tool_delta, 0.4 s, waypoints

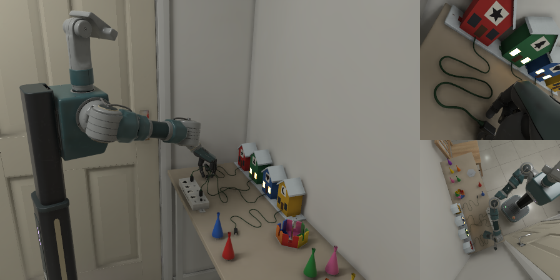R 10 814 1618, -1 99 -14, 100 0 -7, 13, tips 15 27 124, 15 66 126, 7 44 74, -10 40 66, -21 39 59. Base. Camera 829, 1 37 93, 100 -3 0

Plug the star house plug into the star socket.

R500500502500500500489t500507500i501492500m500500500r500500499l500500499 B500500500
